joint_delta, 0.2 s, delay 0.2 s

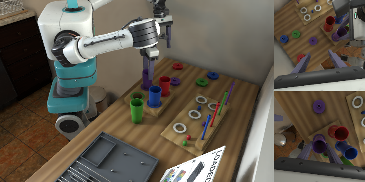R joints 113 25 -113 109 -73 72 67, 403 -81 969, 0 0 -100, 17 -99 0, 58. L joints 107 28 -98 89 -72 76 -12, 508 54 1049, 8 -25 -97, -95 -31 0, 80. Torso joints 384. Base. Camera 194 -978 1578, 13 77 -62, 99 -16 1

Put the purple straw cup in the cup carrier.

R489498492502486489505490 L500500500499500500500500 B500500500
